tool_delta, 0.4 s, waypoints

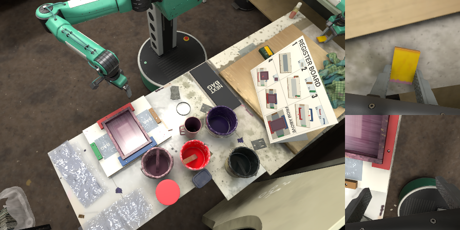R -246 907 492, 1 100 1, -83 1 56, 110. L 921 1033 907, 0 100 0, -22 0 97, 38. Base. Camera 1056, 1 93 37, 100 -1 0

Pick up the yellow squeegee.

R500500500500500500500 L529503432500500516490 B500501500
